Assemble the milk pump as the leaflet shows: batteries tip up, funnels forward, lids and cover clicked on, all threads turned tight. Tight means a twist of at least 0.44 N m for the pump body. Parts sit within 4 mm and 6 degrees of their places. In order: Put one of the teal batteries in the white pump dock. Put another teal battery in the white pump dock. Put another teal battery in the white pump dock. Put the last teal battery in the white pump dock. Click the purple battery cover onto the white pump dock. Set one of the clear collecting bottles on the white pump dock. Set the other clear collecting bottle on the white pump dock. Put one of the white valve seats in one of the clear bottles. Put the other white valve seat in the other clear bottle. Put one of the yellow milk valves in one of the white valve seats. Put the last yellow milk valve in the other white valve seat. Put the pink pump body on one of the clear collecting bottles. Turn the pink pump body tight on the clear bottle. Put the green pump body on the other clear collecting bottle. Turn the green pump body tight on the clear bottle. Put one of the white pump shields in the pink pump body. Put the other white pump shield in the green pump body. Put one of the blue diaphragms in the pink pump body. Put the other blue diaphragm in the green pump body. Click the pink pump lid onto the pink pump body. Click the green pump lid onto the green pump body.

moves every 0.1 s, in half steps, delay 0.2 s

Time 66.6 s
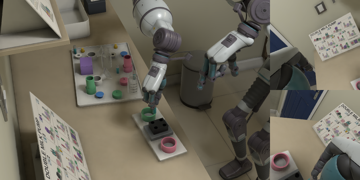C540 R517764548500600500442500419000t521543653i524571655m509556578e501700680 L560701505501600500586499550083t522514652i522374654m508446593e661718477

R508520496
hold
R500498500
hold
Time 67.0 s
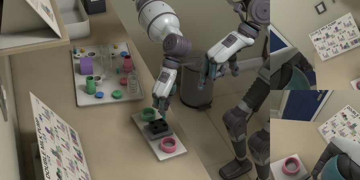C540 R522767545500600500442500419000t521543653i524571655m509556578e501701677 L560701505501600500586499550083t522514652i522374654m508446593e661719477

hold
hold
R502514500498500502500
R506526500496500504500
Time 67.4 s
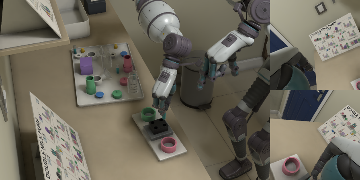C540 R522767544500600500442500419000t521543653i524571655m509556578e501702677 L561701505500600500586500550083t522514652i522374654m508446593e661719477

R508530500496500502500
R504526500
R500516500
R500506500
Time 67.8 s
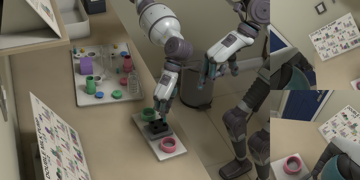C540 R523772544499600498442497419000t521543653i524571655m509556578e501706677 L560701506500600500586500550083t522514652i522374654m508446593e661719477

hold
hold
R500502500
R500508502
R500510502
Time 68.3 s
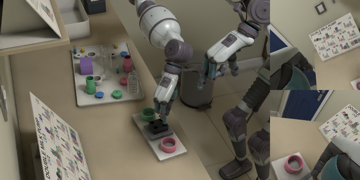C540 R523774544499600498442497419000t521543653i524571655m509556578e501707677 L561701506500600500586500550083t522514652i522374654m508446593e661719477

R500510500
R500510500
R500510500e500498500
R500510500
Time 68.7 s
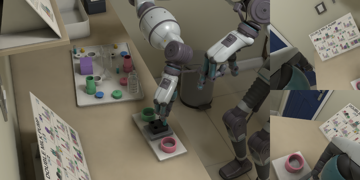C540 R523776544499600498442497419000t521543653i524571655m509556578e501708677 L560701506500600500586500550083t522514652i522374654m508446593e661719477

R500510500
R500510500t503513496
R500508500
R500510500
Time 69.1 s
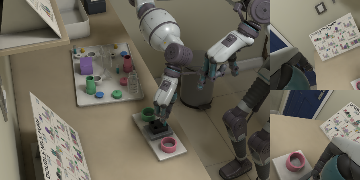C540 R523778544499600498442497419000t521543653i524571655m509556578e501708677 L561701506500600500586500550083t522514652i522374654m508446593e661719477

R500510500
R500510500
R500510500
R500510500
